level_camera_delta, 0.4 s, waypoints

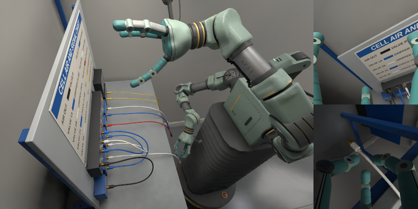R 230 943 444, -20 77 -61, -56 -59 -57, 26, tips 0 -21 147, 18 10 147, -18 10 147. L -54 197 348, -96 17 -21, -21 0 98, 142, tips 0 82 147, 71 -41 147, -71 -41 147. Base. Camera 1732, 6 74 67, 100 -8 0

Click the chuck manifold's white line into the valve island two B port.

R498532486499499502499t500500500i500500500m500500500 L500500500500500500500 B500500500
